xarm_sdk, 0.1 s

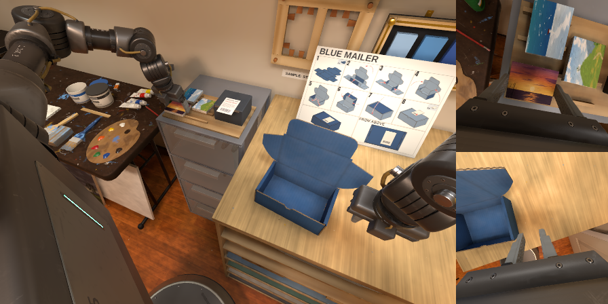R 548 -167 120, 25 8 -96, 31 -95 0, 30. L 488 577 35, 25 13 -96, 45 -89 0, 89. Base. Camera 205 -134 584, 39 52 -76, 77 -63 -3
right.set_servo_cartesian([548.0, -167.2, 120.4, 179.8, -15.3, 18.3])
right.set_gripper_position(231)
left.set_servo_cartesian([487.9, 576.9, 34.9, -179.8, -16.4, 26.7])
left.set_gripper_position(691)
base.move(0.0, 0.0, 0.0)

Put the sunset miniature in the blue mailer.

right.set_servo_cartesian([548.1, -167.4, 120.3, 179.8, -15.2, 18.3])
left.set_servo_cartesian([487.7, 576.6, 40.7, -179.8, -16.4, 26.7])
left.set_gripper_position(646)
